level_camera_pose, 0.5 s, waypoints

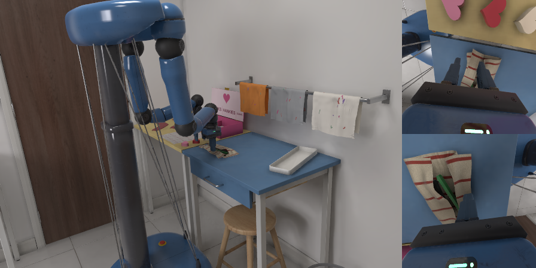R 24 609 1728, 0 100 0, -86 0 -52, 0. L -46 578 1852, 0 100 0, 86 0 52, 40. Base. Camera 1431, -2 29 96, 100 7 0
R506652682500600500414500448000 L488645713500600500586500552040 B500500500

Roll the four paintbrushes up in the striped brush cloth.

R506656682500600500415500448002 L488645713500600500585500552040
